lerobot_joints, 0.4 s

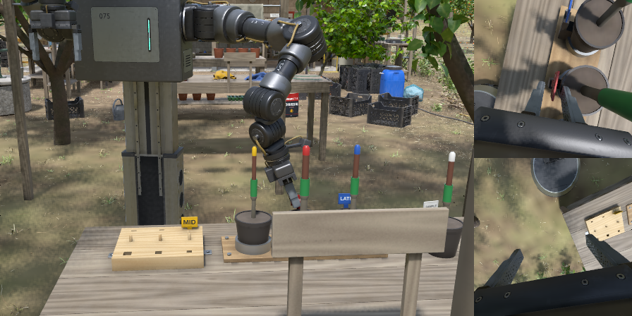R joints 146 15 -119 130 -46 34 -156, 370 -115 487, 0 0 -100, 0 100 0, 110. L joints 85 56 -125 94 -68 -20 53, 415 546 116, -8 36 -93, 98 21 0, 29. Torso joints 889. Base. Camera 1736 555 588, -96 -12 -26, -13 99 0
{"right_j1.pos": 145.9, "right_j2.pos": 15.3, "right_j3.pos": -119.0, "right_j4.pos": 129.5, "right_j5.pos": -46.3, "right_j6.pos": 34.4, "right_j7.pos": -156.1, "right_grip.pos": 100, "left_j1.pos": 84.5, "left_j2.pos": 55.5, "left_j3.pos": -125.4, "left_j4.pos": 94.2, "left_j5.pos": -67.8, "left_j6.pos": -19.6, "left_j7.pos": 53.5, "left_grip.pos": 26, "t1.pos": 888.9, "forward.pos": 0.0, "left.pos": 0.0, "turn_left.pos": 0.0}

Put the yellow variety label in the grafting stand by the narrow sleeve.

{"right_j1.pos": 145.8, "right_j2.pos": 15.4, "right_j3.pos": -119.0, "right_j4.pos": 129.5, "right_j5.pos": -46.3, "right_j6.pos": 34.4, "right_j7.pos": -156.2, "right_grip.pos": 100, "left_j1.pos": 87.1, "left_j2.pos": 54.3, "left_j3.pos": -123.8, "left_j4.pos": 101.1, "left_j5.pos": -73.9, "left_j6.pos": -19.7, "left_j7.pos": 61.5, "left_grip.pos": 26, "t1.pos": 888.9, "forward.pos": -0.2, "left.pos": 0.0, "turn_left.pos": 0.0}
